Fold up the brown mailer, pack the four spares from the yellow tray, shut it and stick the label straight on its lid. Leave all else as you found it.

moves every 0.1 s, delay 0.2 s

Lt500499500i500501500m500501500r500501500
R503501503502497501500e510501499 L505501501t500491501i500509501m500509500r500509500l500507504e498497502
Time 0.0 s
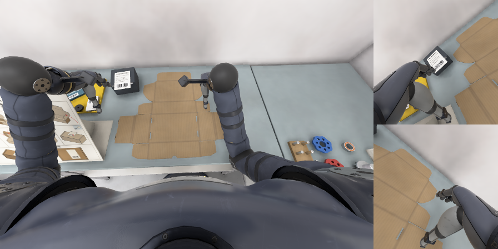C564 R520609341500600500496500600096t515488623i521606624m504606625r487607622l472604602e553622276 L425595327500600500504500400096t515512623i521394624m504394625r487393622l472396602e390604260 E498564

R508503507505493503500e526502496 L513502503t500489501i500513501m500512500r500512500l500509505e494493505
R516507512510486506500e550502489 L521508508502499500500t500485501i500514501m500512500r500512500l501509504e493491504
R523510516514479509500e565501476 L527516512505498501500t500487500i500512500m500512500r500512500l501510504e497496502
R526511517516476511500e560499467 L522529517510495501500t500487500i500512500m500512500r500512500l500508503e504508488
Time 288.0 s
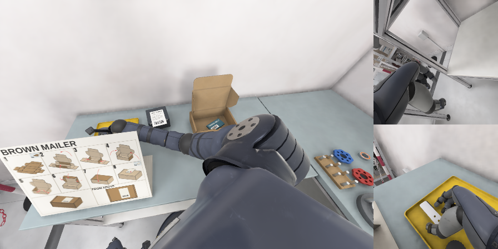C550 R389647339454582465440501580026t515518624i515575626m506544574r490540566l479539560e505615320 L421713236476597498576517437027t515483625i515425625m506457575r490459566l478461560e465624156 E450551

hold
Rt500505500i500495500
R500503500t500512500i500488500
Ri500488500
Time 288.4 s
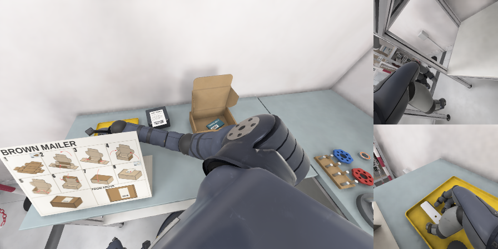C550 R389647339454582465440500580026t515518624i515575625m506544574r490540566l479539560e505615320 L421713236476597498576517437027t515483625i515425625m506457575r490459566l478461560e464624156 E450551

Rt500511500i501487500
Rt500501499i501495498
Rt500511497i501486496m500500497r500500498l500500498
Rt501518494i503480493r500500497
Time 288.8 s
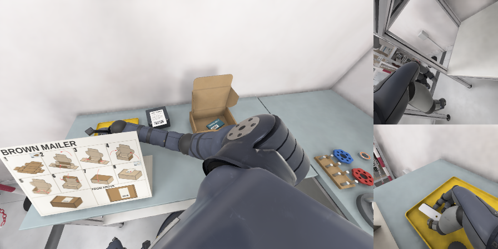C550 R389647339454582465440500580010t516529625i516564626m506544574r490540566l479539560e505615320 L421713236476597498576517437027t515483625i515425625m506457575r490459566l478461560e464624156 E450551

Rt501521493i503480493m500500497l501500497
Rm500500497r500500497
Ri503481493m500500497r500500497l501501497
Rm500500497
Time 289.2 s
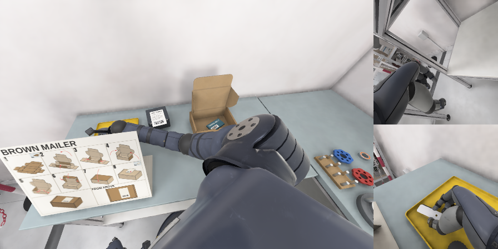C550 R389647339454582465440500580008t516530624i516562625m506544571r490540563l479539557e505615320 L421713236476597498576517437027t515483625i515425625m506457575r490459566l478461560e464624157 E450551

Rm500500497r500500497l500500498
Rt501519494m500500497l500500498
R501501500m500500497r499500497l500500498
R501498500
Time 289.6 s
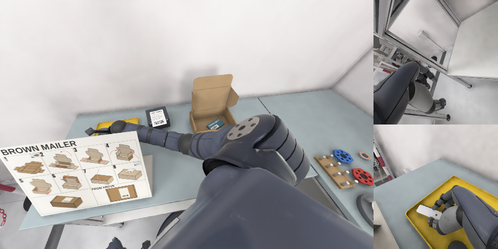C550 R389647339454582465440500580007t516531624i518562625m506544567r491540560l479540554e505615320 L421713236476597498576517437027t515483625i515425625m506457575r490459566l478461560e464624157 E450551

R502488501t501516495i501483494m500500497r500501498l500501498
R503478501t501510498i499489497
R503476501t502508498i499492497m500501498
R503479500r499501499l500501499
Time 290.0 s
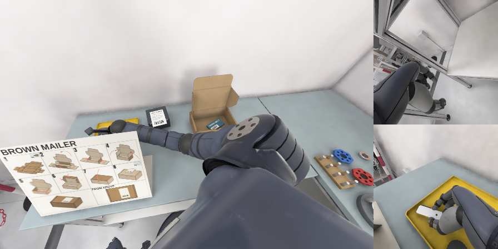C550 R390644339454582465440501580007t515531624i517562625m506544564r490541557l479540552e506615321 L421713236476597498576517437027t515483625i515425625m506457575r490459566l478461560e465624156 E450551

R501487500
R500495500t502509498i501491498r499501499
hold
hold
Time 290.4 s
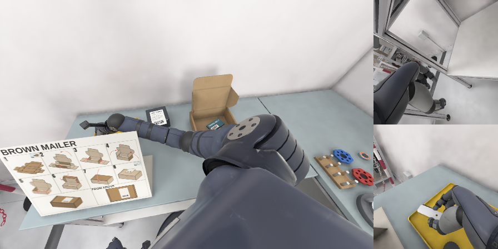C550 R390637339454582465440500580009t515530624i515563625m507545563r490542556l478542551e506614322 L421713236476597498576517437027t515483625i515425625m506457575r490459566l478461560e465624156 E450551

hold
R511497501500500499500
R523494503500500497500
R539490505500499495500
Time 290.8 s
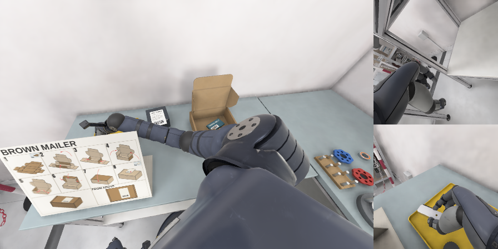C550 R392636339455582465440501580009t516530624i515563626m507545563r490542556l478542551e507614323 L421713236476597498576517437027t515483625i515425625m506457575r490459566l478461560e465624156 E450551

R552487506500499494500t501510497i502488496r500501500
R559485507500499493500t501512496i502486495
R560485507500498492500t501515496i503484495e546492519
R560485507499498492500t502517494i503483494
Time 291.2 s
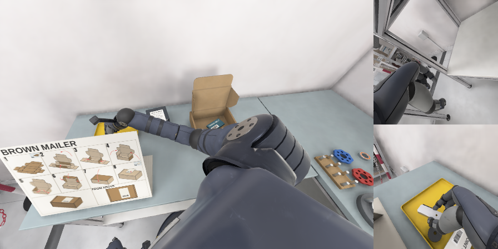C550 R413631342462586465440505579008t516530624i515563625m507545563r490542556l478542551e523615328 L421713236476597498576517437027t515483625i515425625m506457575r490459566l478461560e465624156 E450551

R560485507499498492500t502519493i503481493
R561486507499498493500t502520493i503480492
R562487506499499493500
R563491504498499494500
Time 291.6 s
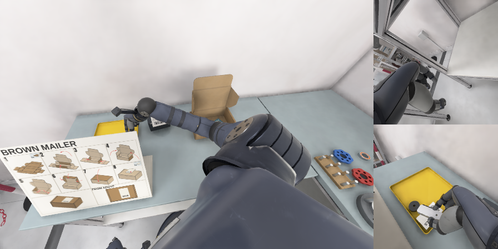C550 R441625345473589464439512578007t516531624i515563625m507545563r490543556l478542551e544609335 L421713236476597498576517437027t515483625i515425625m506457575r490459566l478461560e465624156 E450551

R564495503497499496500
R563497502497499497500
R560496501497499498500e559472484
R558497500497499498500e549488470
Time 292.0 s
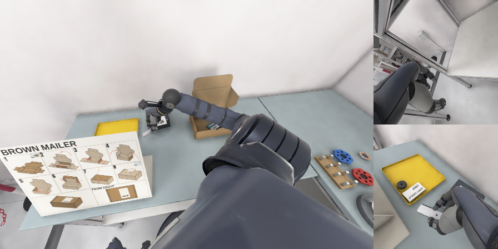C550 R469622346479590462439518577008t516531624i515562625m507545563r490543556l478542551e571597334 L421713236476597498576517437027t515483625i515425625m506457575r490459566l478461560e465624156 E450551

R558498501497499498500e542496461
R560498504498500500500e538502452
R563499507499502503500e532508442
R565501511500504506500
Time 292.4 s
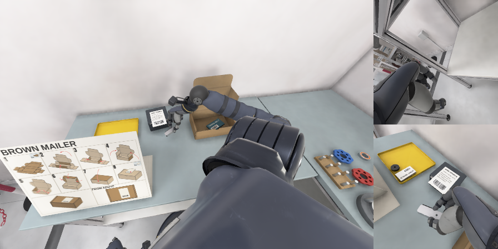C550 R494621347480589458439522576008t516531624i515562625m507545563r490543556l478542551e591595317 L421713236476597498576517437027t515483625i515425625m506457575r490459566l478461560e465624156 E450551

R565501514501506508500
R556504519502506510500
R543509526503506510500
R525515534504505509500
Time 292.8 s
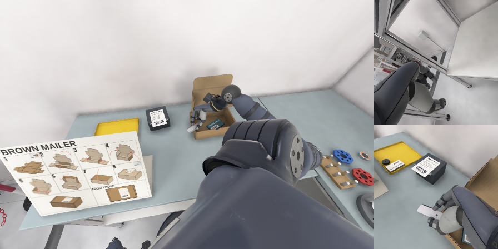C550 R518621352468586461442515580008t516531624i515562625m507545563r490543556l478542551e598599292 L421713236476597498576517437027t515483625i515425625m506457575r490459566l478461560e464624156 E450551

R506520541504504509500
R496527537504503507500
R495535527503503504500
R496538515502502502500
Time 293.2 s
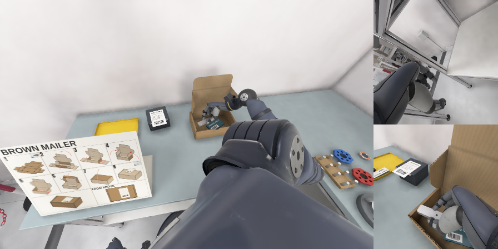C550 R526628367453583468446502584008t516531624i515562625m507545563r490543556l478542551e593605293 L421713236476597498576517437027t515483625i515425625m506457575r490459566l478461560e464624156 E450551

R498536507
R500528502
R500519500
R500510500
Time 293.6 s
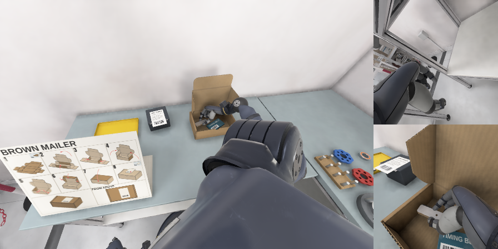C550 R524644374450582471448499585008t516531624i515562625m507545563r490543556l478542551e588610293 L421713236476597498576517437027t515483625i515425625m506457575r490459566l478461560e465624156 E450551

R500504500t500513496i502486496r500501499
Rt500508498i502491498
hold
hold
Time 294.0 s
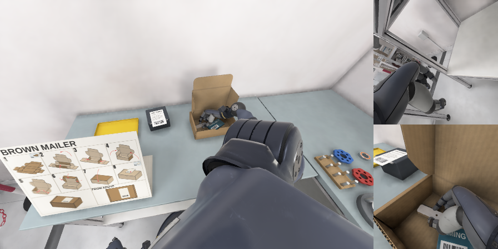C550 R524648374450582471448498585008t516531624i515563625m507545563r490543556l478542551e587611293 L421713236476597498576517437027t515483625i515425625m506457575r490459566l478461560e465624156 E450551

Rt500506499i500493498
Rt500502500i500498500
Rt500499500i500501500
Rt500498500i500502500
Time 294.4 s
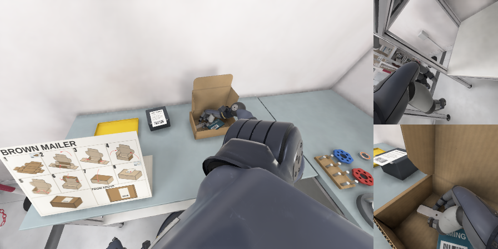C550 R524648374451582471448499585009t516530624i515564626m507545563r490543556l478542551e587611293 L421713236476597498576517437027t515483625i515425625m506457575r490459566l478461560e465624156 E450551

Rt500496500i500503500
Rt500495500i500505500r500500501
Rt500492500i500506499m500500502r500499502l500499501
Rt499492500m500499506r500498506l500498505
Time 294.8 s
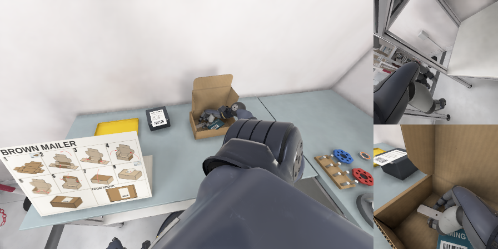C550 R524648374451582471448499585012t516528624i516566626m506545563r490543556l478542551e587611293 L421713236476597498576517437027t515483625i515425625m506457575r490459566l478461560e465624156 E450551

Rt499493500r500499504l500498504
Rt499495500m500500506r500498506l501499506
Rt499496500m500500506r500499505
Rl501500504
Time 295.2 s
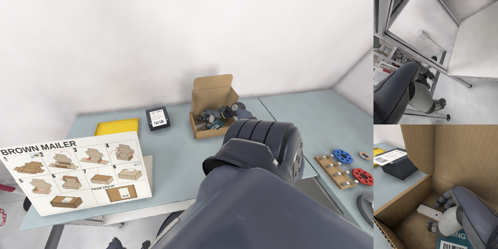C550 R524648374451582471448499585023t516520624i516572625m506544569r490541561l478539555e587611293 L421713236476597498576517437027t515483625i515425625m506457575r490459566l478461560e465624156 E450551

R500499500t499499501
R500496500r500500501
R500489499t499502501m500500501
R500477498t500504500
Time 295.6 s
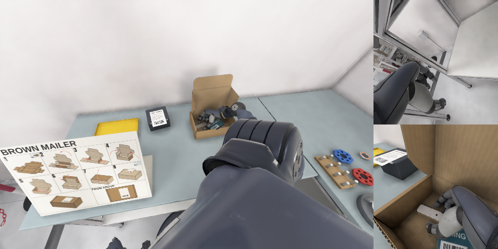C550 R524647374451582471448499585025t515518625i516572625m507544573r490541565l479539559e588611293 L421713236476597498576517437027t515483625i515425625m506457575r490459566l478461560e465624156 E450551

R501466496
R502460491499499499500i499499500
R503459482498499497500
R504467468497497494500
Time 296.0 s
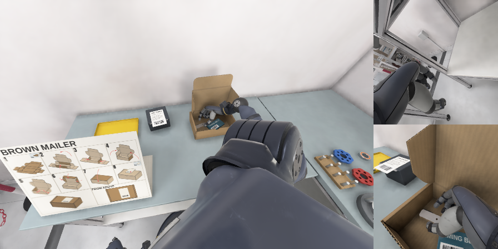C550 R525636372451582471448499585021t515521625i516572625m507544574r490541566l479539559e592607293 L421713236476597498576517437027t515483625i515425625m506457575r490459566l478461560e465624156 E450551

R500477458495496491500
R483486462495495490500
R463492471496494489500t500495500i500506501
R446496479496493489500t500486500i500514501
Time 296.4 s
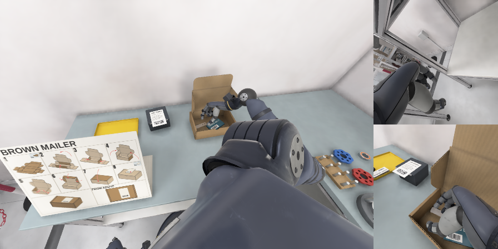C550 R525623358461585465445509583021t515522625i515571625m507544574r490541566l479539559e598600290 L421713236476597498576517437027t515483625i515425625m506457575r490459566l478461560e464624157 E450551

R436498485497492490500t500487500i500513500
R434499489499491493500
R436498492500490497500
R442498496501489500500
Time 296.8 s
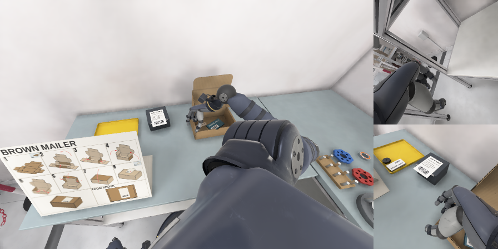C550 R501621348480588458438522576039t515510625i515584626m507544574r490541566l479539559e593594316 L421713236476597498576517437027t515483625i515425625m506457575r490459566l478461560e465624156 E450551

R448499499502489502500e462495542
R448499500502489503500e454515527
R444499500502489504500e443528518
R441499499502487504500e438528513
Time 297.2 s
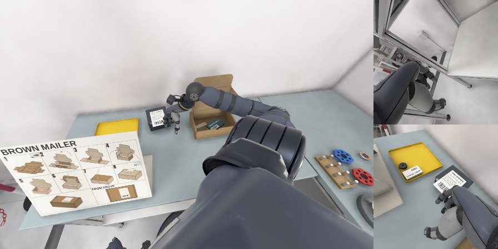C550 R474621346489589457425521563041t515508625i515585625m507544574r490541566l479539559e575592336 L421713236476597498576517437027t515483625i515425625m506457575r490459566l478461560e464624156 E450551

R439500499504484504500e436522511
R441503501506480505500
R448509503509474505500
R454514504511469505500
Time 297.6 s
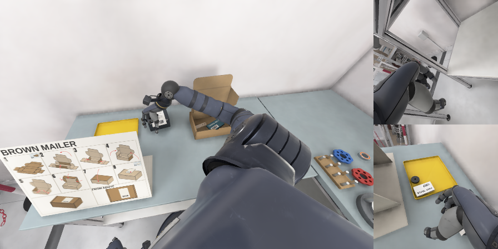C550 R449622347494591460411514544041t515508625i515585625m507544574r490541566l479539559e548601342 L421713236476597498576517437027t515483625i515425625m506457575r490459566l478461560e465624156 E450551

R457516505513467506500
R460517505513468506500
R464515504511471506500
R471512503509476505500
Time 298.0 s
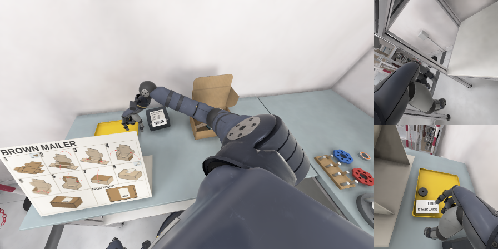C550 R430629349504597476400504499041t515508625i515585625m507544574r490541566l479539559e527601343 L421713236476597498576517437027t515483625i515425625m506457575r490459566l478461560e465624156 E450551

R484507502506486503500
R494503501503495502500
R499500500501499501500
hold
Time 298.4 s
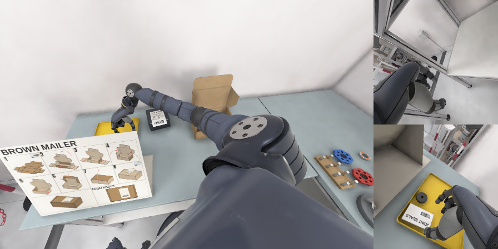C550 R422632351504599486403500476041t515508625i515585625m507544574r490541566l479539559e517599343 L421713236476597498576517437027t515483625i515425625m506457575r490459566l478461560e465624156 E450551

hold
hold
R500505498
R500512496
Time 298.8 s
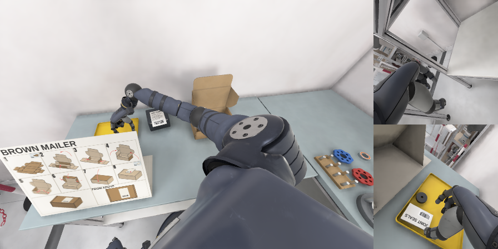C550 R422632351504599487403500475041t515508625i515585625m507544574r490541566l479539559e517599343 L421713236476597498576517437027t515483625i515425625m506457575r490459566l478461560e465624156 E450551

R499520493
R499525491
R499523492
R499517494
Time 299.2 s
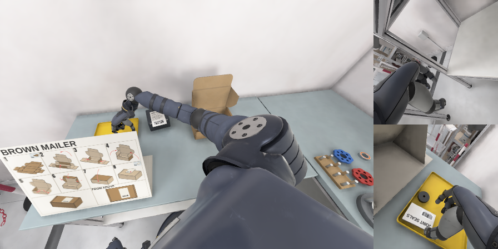C550 R422639349504599486403500475041t515508625i515585625m507544574r490541566l479539559e517602340 L421713236476597498576517437027t515483625i515425625m506457575r490459566l478461560e465624156 E450551

R500511497
R500506499
R499503500
R498501499
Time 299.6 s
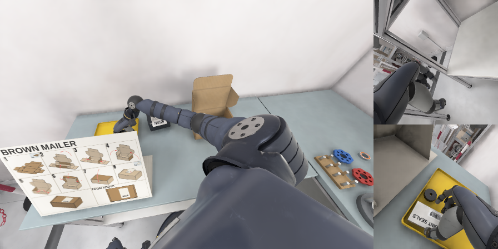C550 R421646347504599486403500476042t515508625i515585625m507544574r490541566l479539559e517604338 L421713236476597498576517437027t515483625i515425625m506457575r490459566l478461560e465624156 E450551

R496500499
R496501499
R498503500
R501503500t500504500i500495500
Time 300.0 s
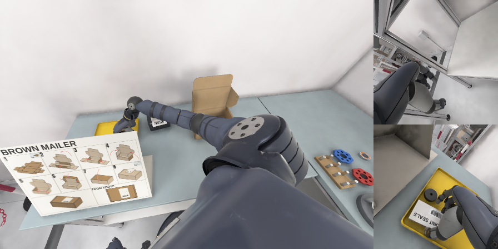C550 R420646346504599486403500476042t515508625i515585625m507544574r490541566l479539559e516604338 L421713236476597498576517437027t515483625i515425625m506457575r490459566l478461560e465624156 E450551

R502502500t500512500i500488500
Ri500488500
R501500500t500510500i500490500
R502501500t501501500i501496500
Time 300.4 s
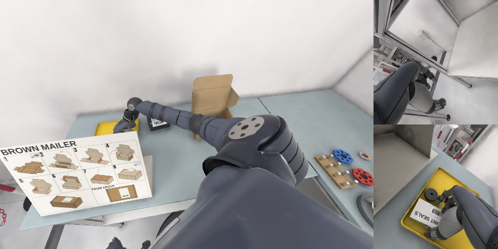C550 R420647346504599487403500476032t515514625i515578625m507544574r490541566l479539559e516604338 L421713236476597498576517437027t515483625i515425625m506457575r490459566l478461560e465624156 E450551

Rt501509498i502488498m500500498r500500498l500500498
Rt502517497i503480496m500500497r500500497
Rt501521496i502479495m500500497l501500497
Rt501523496i502477495m500500497r500500497
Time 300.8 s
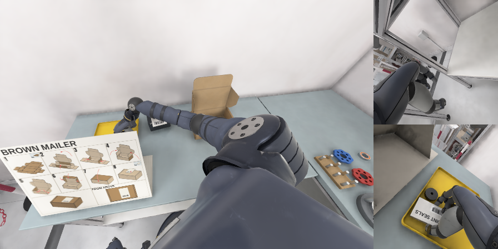C550 R421647346504599487403500476030t515515625i515575625m507544573r490541565l479539558e517605338 L421713236476597498576517437027t515483625i515425625m506457575r490459566l478461560e465624156 E450551

R500497500m500500497r500500497l501501498
R500492500t501523495m500500497l500500498
R500482501m500500497r500500497l500500498
R500475501
